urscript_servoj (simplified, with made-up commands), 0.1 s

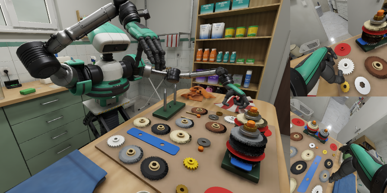R joints 128 39 -77 92 -96 98 -128, 526 -128 347, 0 0 -100, 100 0 0, 96, tips 15 -12 123, 21 106 124, 4 106 125, -13 107 122, -28 104 102. L joints 76 44 -45 56 77 -63 13, 707 331 73, 3 -42 -91, -100 -7 0, 27, tips 16 -18 106, 16 -75 107, 6 -44 74, -10 -40 66, -21 -39 59. Torso joints 215. Base. Camera 859 -482 413, -66 66 -35, 71 70 -3
right: servoj([2.2278, 0.6756, -1.3379, 1.6064, -1.6827, 1.7135, -2.2324])
right: rq_move(0)
right: set_thumb([0.015, -0.012, 0.123])
right: set_index([0.021, 0.106, 0.124])
right: set_middle([0.004, 0.106, 0.125])
right: set_ring([-0.013, 0.107, 0.122])
right: set_little([-0.028, 0.104, 0.102])
left: servoj([1.3334, 0.7619, -0.7813, 0.9828, 1.3457, -1.1048, 0.2255])
left: rq_move(184)
left: set_thumb([0.016, -0.018, 0.106])
left: set_index([0.016, -0.075, 0.107])
left: set_middle([0.006, -0.044, 0.074])
left: set_ring([-0.010, -0.040, 0.066])
left: set_little([-0.021, -0.039, 0.059])
set_torso([0.215])
set_base([0.000, 0.000, 0.0000])

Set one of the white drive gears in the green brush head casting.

left: servoj([1.3330, 0.7518, -0.7798, 0.9635, 1.3419, -1.0889, 0.2198])
set_base([0.000, 0.000, -0.0001])
